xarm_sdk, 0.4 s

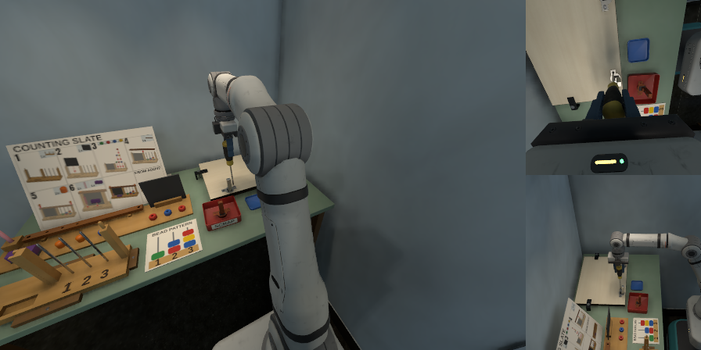R 592 -22 207, -1 1 -100, -100 3 1, 31. Base. Camera 4 113 515, 74 -34 -58, -42 -91 0
arm.set_servo_cartesian([592.1, -21.8, 207.2, 179.3, 0.4, -91.5])
arm.set_gripper_position(242)
base.move(0.0, 0.0, 0.0)

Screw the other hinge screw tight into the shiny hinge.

arm.set_servo_cartesian([592.0, -25.7, 206.4, 179.8, 1.0, -40.6])
arm.set_gripper_position(1)
base.move(0.1, 0.0, 0.0)
